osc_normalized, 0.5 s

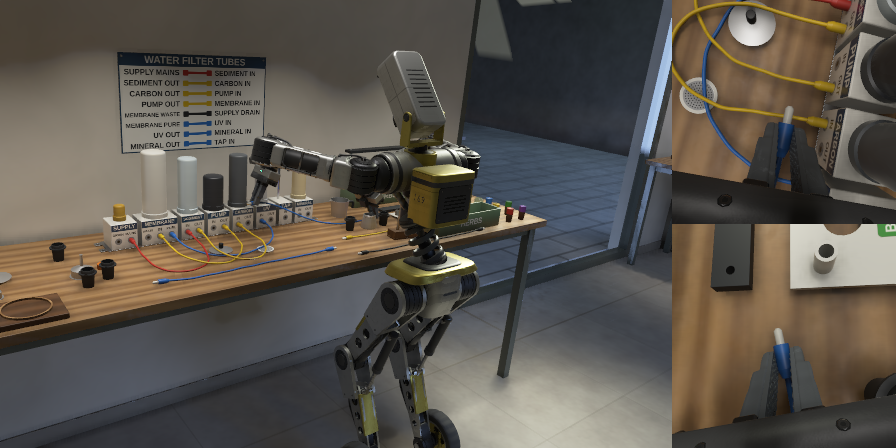R 513 -243 15, 11 -49 -86, -98 -21 0, 13. L 509 319 137, -1 41 -91, 100 2 0, 13. Base. Camera -1263 1278 727, 76 -57 -31, -58 -81 7

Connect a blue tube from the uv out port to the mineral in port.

[-0.005, 0.026, 0.264, 0.000, 0.000, 0.000, 1.00, 0.002, -0.003, 0.082, 0.000, 0.000, 0.000, 1.00, 0.000, 0.000, 0.000]
